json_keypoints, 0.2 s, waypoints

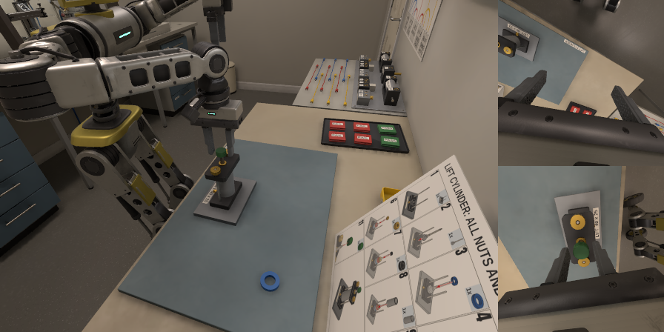R 432 -316 177, 0 0 -100, -98 17 0, 39. L 403 -26 359, 0 0 -100, 0 100 0, 110. Base. Camera 553 -843 526, -8 80 -60, 100 7 -5
{"right": {"points": [432.2, -315.4, 297.1, 461.2, -321.0, 177.1, 403.3, -310.7, 177.0]}, "left": {"points": [402.7, -26.1, 478.8, 402.6, 38.9, 358.8, 402.7, -91.1, 358.8]}, "base": [0.0, 0.0, 0.000]}

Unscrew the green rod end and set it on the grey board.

{"right": {"points": [431.6, -316.4, 297.9, 441.5, -318.4, 177.9, 421.7, -315.3, 177.9]}, "left": {"points": [402.7, -25.7, 478.5, 402.7, 39.3, 358.5, 402.8, -90.7, 358.5]}, "base": [-0.7, 0.0, 0.000]}
